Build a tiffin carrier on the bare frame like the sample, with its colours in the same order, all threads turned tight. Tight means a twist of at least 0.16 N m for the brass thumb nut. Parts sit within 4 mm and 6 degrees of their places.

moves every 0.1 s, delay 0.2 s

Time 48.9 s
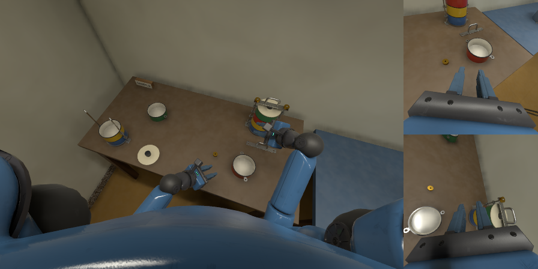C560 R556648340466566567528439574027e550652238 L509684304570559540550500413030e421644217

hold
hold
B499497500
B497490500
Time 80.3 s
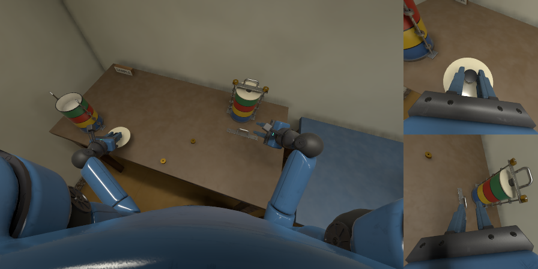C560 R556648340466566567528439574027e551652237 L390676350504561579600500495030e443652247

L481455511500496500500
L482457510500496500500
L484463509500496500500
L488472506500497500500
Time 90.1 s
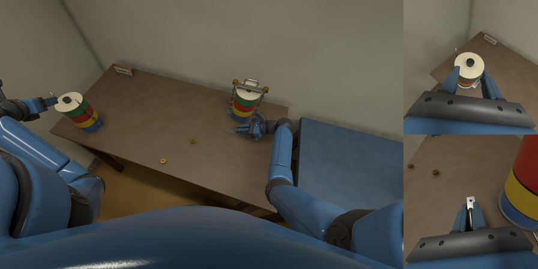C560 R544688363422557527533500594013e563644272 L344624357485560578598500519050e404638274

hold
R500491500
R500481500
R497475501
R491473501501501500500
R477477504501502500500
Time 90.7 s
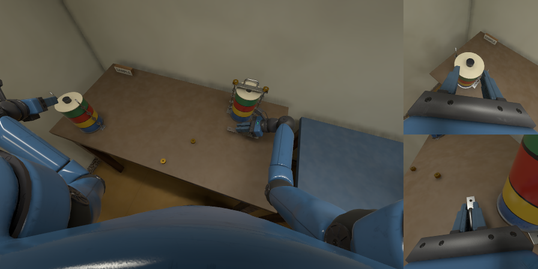C560 R543683363422557528534500594013e563644271 L344624357485560578598500519050e404638274

R463483507500502501500
R456486509500502501500
R454486512500502500500
R454486514500502500500
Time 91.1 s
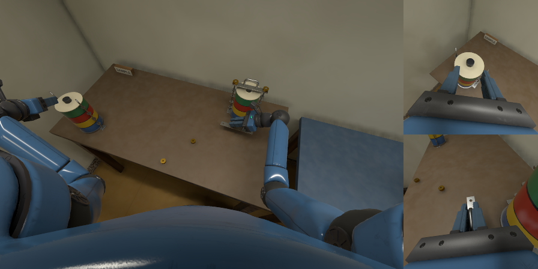C560 R531674365423556530536500593013e559645270 L344624357485560578598500519050e404638274

R455486515500502501500
R456486517499503501500
R456485519499503500500
R457485519500503500500
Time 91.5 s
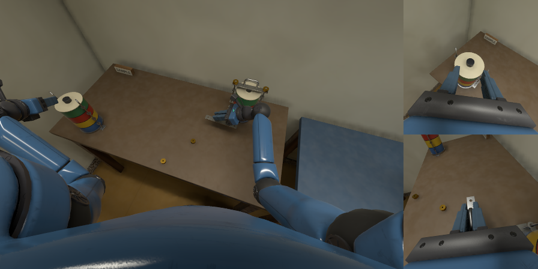C560 R511668372424556532539501592013e553645273 L344624357485560578598500519050e404638274

R457484520500503500500
R458483520500504500500
R459483520500504500500
R458483519500504500500
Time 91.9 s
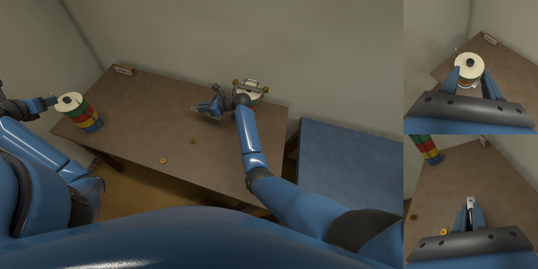C560 R491661381425557535543501590013e546641281 L344624357485560578598500519050e404638274

R458482519500505500500
R458482518500505500500
R458482517501505500500
R461483515501505500500
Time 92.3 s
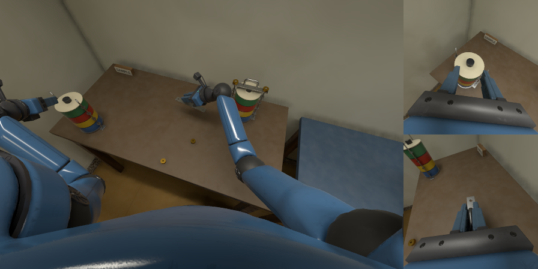C560 R472654389428556540549502587013e537635289 L344624357485560578598500519050e404638274

R466485513501505499500
R475488510501504499500
R484492506501503500500
R493495503
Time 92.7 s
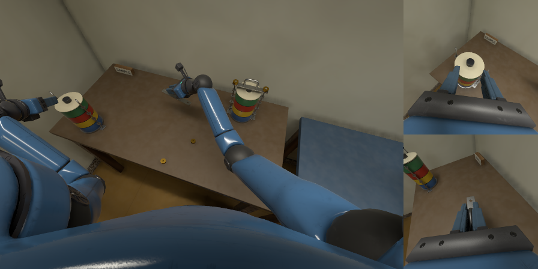C560 R456647396431556545555500583013e528627296 L344624357485560578598500519050e404638274

L501499500
hold
hold
R500500499
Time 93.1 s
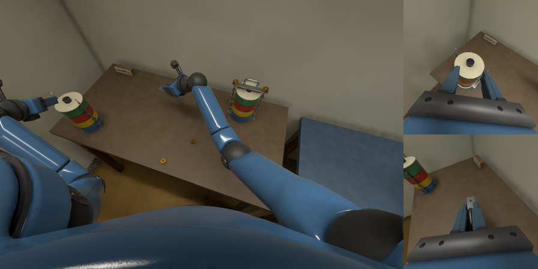C560 R453646397432556547557500582013e525624297 L344624357485560578598500519050e404638274

hold
hold
R500500500
hold
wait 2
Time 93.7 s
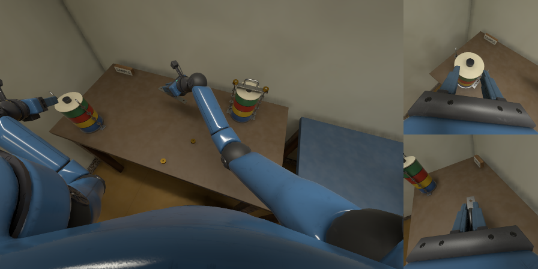C560 R453646397432556547557500582013e525624297 L344624357485560578598500519050e404638274

B501503503
B505513512
B511527524
B515540535
B518549543
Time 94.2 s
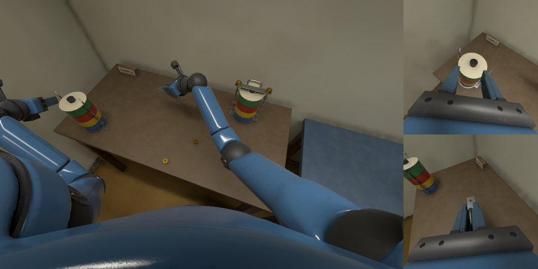C560 R452645398431555547557500582013e524624297 L343623358484560579598501519050e404638275

B519554547
B519554547
B517549544
B515539537
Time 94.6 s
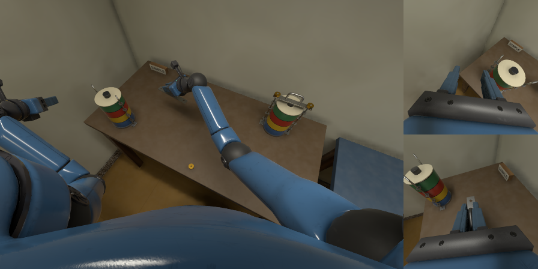C561 R453646397432556547557500582013e530624294 L345625357485561578598500519050e409638273

B511528526
B505515514
hold
hold
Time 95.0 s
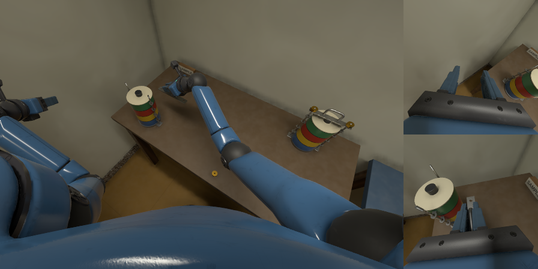C560 R453646397432557547557500582013e528624296 L345625357485560578598500519050e407638274

hold
hold
hold
hold
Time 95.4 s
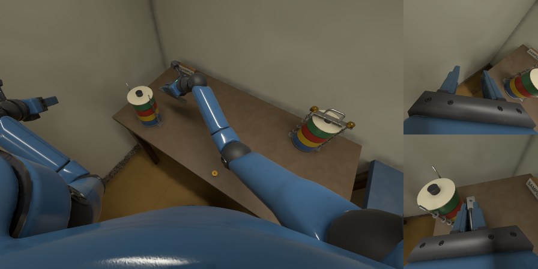C560 R452645397432556547557500582013e523624298 L344624357485560579598500519050e403638275

hold
hold
hold
hold
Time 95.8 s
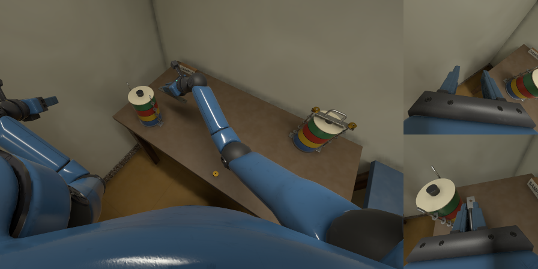C560 R453646397432556547557500582013e525624297 L344625357485560578598500519050e405638274

R496493502
R490486504501501500500
R484478506
R479472507502501500500
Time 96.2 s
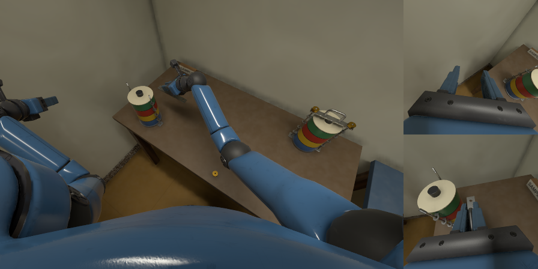C560 R451644398432556547557500582013e524624298 L344624357485560578598500519050e404638274

R473470506502502500500
R467471502
R463475496
R460480490499500500500
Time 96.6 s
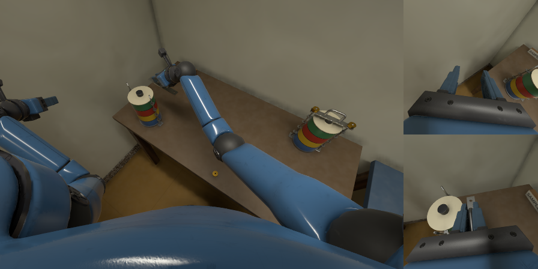C560 R441632401433555550559498581013e518617301 L344624357485560578598500519050e404638274

R460486485498499500500
R462490483498498499500
R471497484499498500500
R481503488499498501500
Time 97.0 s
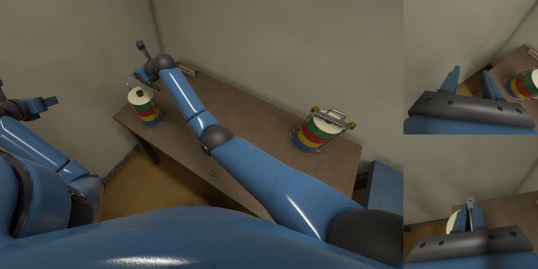C560 R423625396433556548558499582013e508608303 L344624357485560578598500519050e404638274

R491509494
R497511499
R500508500
hold
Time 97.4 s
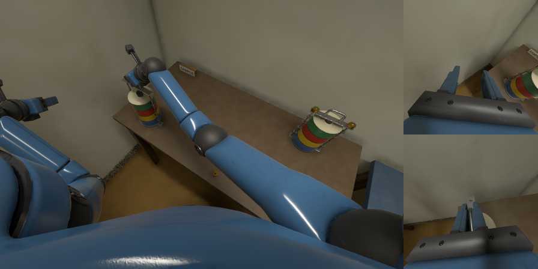C560 R416627392431556546556500583013e504605301 L344624357485560578598500519050e404638274

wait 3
R500499500
R500498500
hold
hold
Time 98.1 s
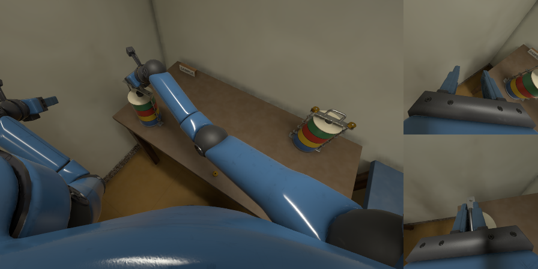C560 R416628392431556546556500583013e504605301 L344624357485560578598500519050e404638274

hold
R500501500
R500503500
R500504500
R500504499501500499500
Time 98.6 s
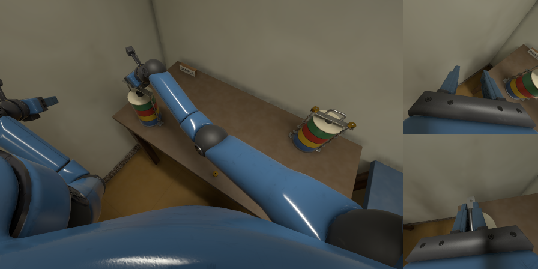C560 R416628392431556546556500583013e504605301 L344624357485560578598500519050e404638274

R500504499
R500504500500500500500
R500505500
R501505500
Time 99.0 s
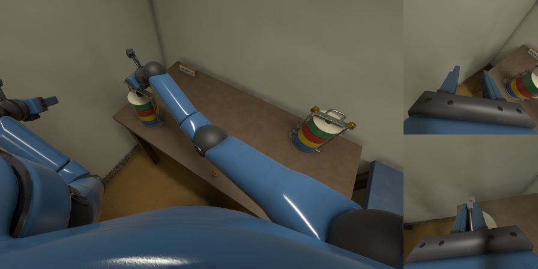C560 R415630392432556547556499583013e503606301 L344624357485560578598500519050e404638274

R501504499
R500504500
R500504500
R500504499
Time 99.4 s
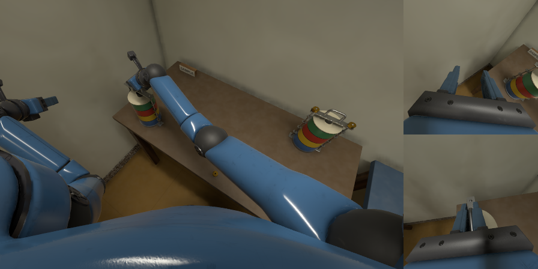C560 R416633392432556546556500583013e504606301 L344624357485560578598500519050e404638274

R501505499
R500505500
R500503500
hold
